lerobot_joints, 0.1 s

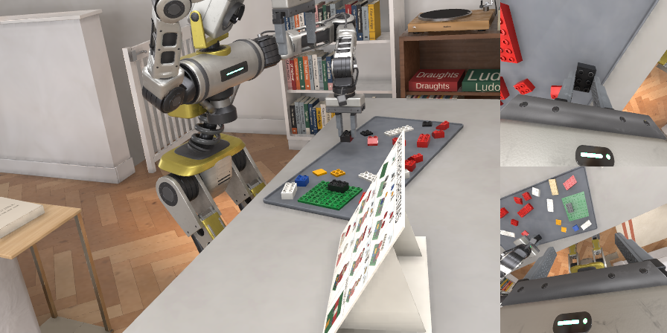R joints 151 14 -121 75 -32 99 -132, 396 -75 429, 0 0 -100, 0 -100 0, 110. L joints 103 68 -115 133 85 -78 -13, 318 249 73, 0 1 -100, -97 -22 0, 30. Torso joints 352. Base. Camera 1234 -1235 717, -62 69 -38, 77 62 -13
{"right_j1.pos": 151.2, "right_j2.pos": 14.3, "right_j3.pos": -121.4, "right_j4.pos": 75.3, "right_j5.pos": -32.0, "right_j6.pos": 98.6, "right_j7.pos": -131.7, "right_grip.pos": 100, "left_j1.pos": 102.7, "left_j2.pos": 68.0, "left_j3.pos": -114.6, "left_j4.pos": 132.5, "left_j5.pos": 84.6, "left_j6.pos": -77.7, "left_j7.pos": -13.0, "left_grip.pos": 28, "t1.pos": 352.2, "forward.pos": 0.0, "left.pos": 0.0, "turn_left.pos": 0.0}

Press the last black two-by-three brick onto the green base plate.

{"right_j1.pos": 151.1, "right_j2.pos": 14.3, "right_j3.pos": -121.4, "right_j4.pos": 75.5, "right_j5.pos": -32.1, "right_j6.pos": 98.4, "right_j7.pos": -131.6, "right_grip.pos": 100, "left_j1.pos": 100.3, "left_j2.pos": 52.3, "left_j3.pos": -111.3, "left_j4.pos": 126.9, "left_j5.pos": 87.3, "left_j6.pos": -75.8, "left_j7.pos": 13.0, "left_grip.pos": 0, "t1.pos": 352.8, "forward.pos": 0.0, "left.pos": 0.0, "turn_left.pos": 0.0}
